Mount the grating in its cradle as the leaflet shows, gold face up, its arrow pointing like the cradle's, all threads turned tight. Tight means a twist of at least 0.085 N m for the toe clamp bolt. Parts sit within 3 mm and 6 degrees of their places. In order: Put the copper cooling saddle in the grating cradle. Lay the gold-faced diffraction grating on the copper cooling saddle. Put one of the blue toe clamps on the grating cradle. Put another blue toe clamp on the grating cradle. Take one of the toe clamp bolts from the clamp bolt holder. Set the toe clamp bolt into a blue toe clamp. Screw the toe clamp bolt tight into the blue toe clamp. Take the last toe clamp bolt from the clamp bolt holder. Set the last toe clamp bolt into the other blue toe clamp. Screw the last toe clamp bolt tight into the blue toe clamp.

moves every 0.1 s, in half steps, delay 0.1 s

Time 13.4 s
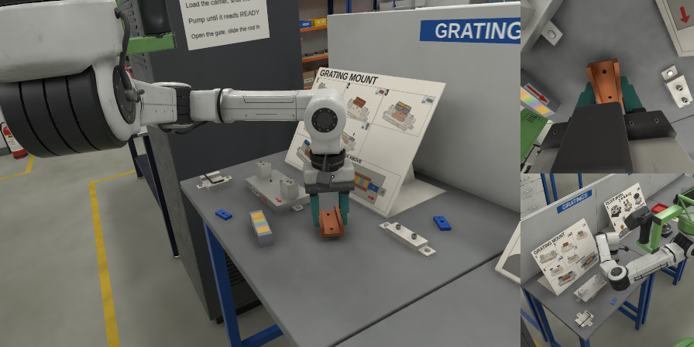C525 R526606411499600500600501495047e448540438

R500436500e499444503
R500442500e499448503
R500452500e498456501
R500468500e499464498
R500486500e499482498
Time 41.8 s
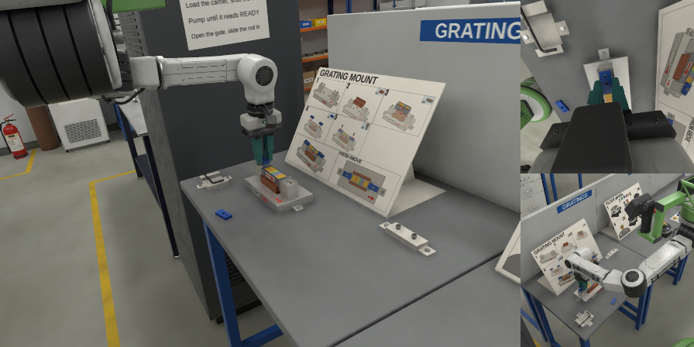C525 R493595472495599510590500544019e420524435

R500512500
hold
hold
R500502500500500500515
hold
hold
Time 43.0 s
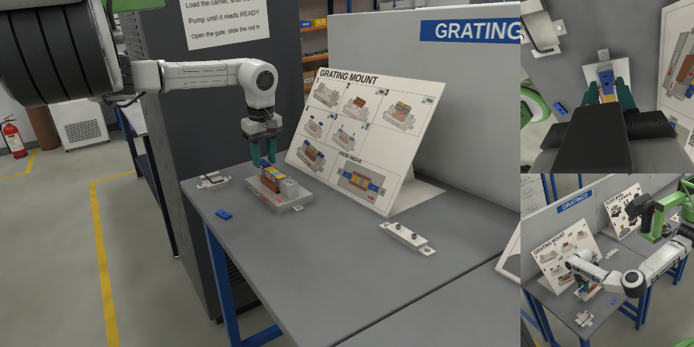C525 R493597472495599510590500544034e421525435

R498478494500498500504
R485468480499496498500
R470468461497492497500e456484488
R455484439495488498500e439492478
R446508425494486496500
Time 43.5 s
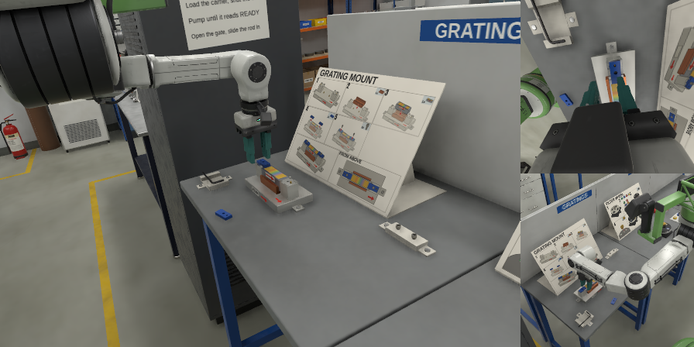C525 R487591465496600508587500549038e412522433

R441524418494482496500
R440528419492480497500
R441530418492482497500e431526451
R443532422491484495500e433526446
R451534430494486496500e443524448
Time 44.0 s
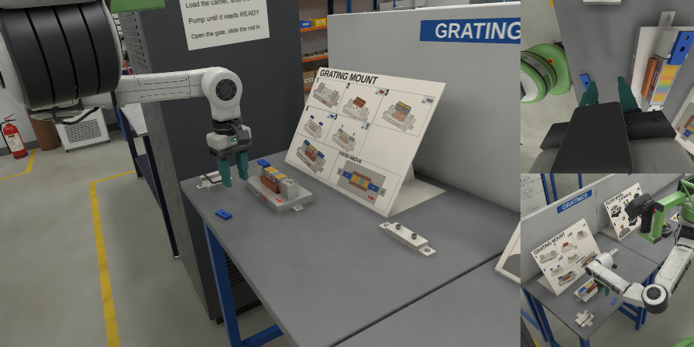C525 R472598444499600502578499562038e393529420

R461536443497488497500e456526453
R476534464497494499500e475520472
R489526485
R497514497
hold
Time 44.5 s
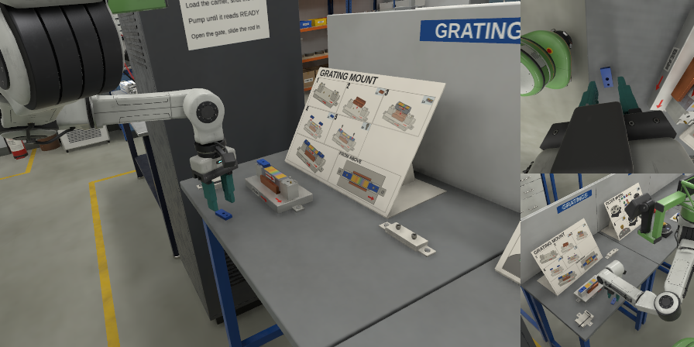C525 R466606436500600500575500566038e387534414

R500500500
R500500500500498500500
hold
R500500500500500500500
hold
hold
R500498500
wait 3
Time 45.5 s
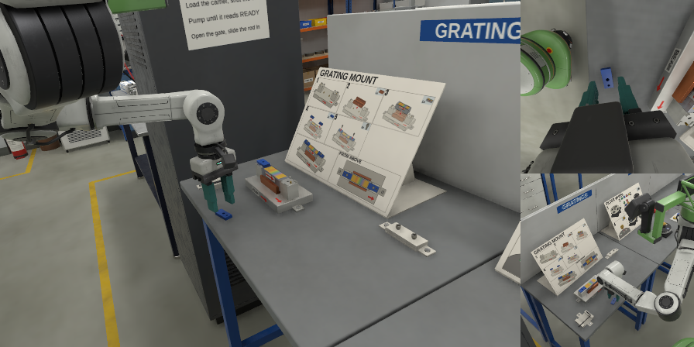C525 R466606436500600500575500566038e387534414

R501512502
R501526502500502500500
R501530502
R500524500
R499514498
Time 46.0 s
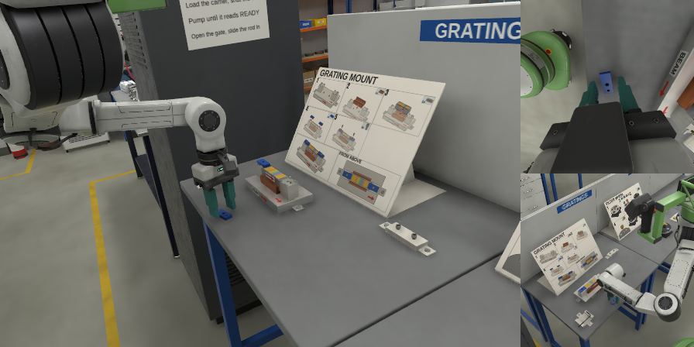C525 R466611436500600500575500566038e388537413

hold
hold
R500500500500500500462
hold
hold
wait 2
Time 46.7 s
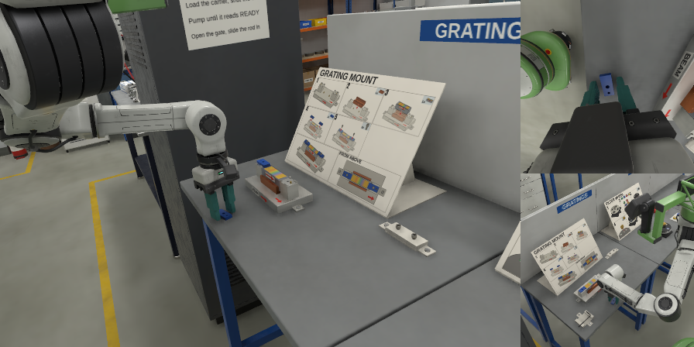C525 R466612436500600500575500566025e388537413

hold
hold
hold
R501484502
R505468502500502500500
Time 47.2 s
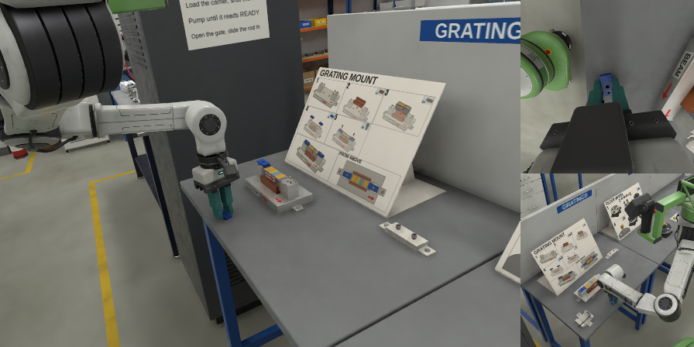C525 R466611436500600500575500566020e388537413

R527450506500506500500
R551438509500512500500e541468546
R578440515500516500500e565468561
R596450520500518500500e585476566
R609460521500520500500e599484564
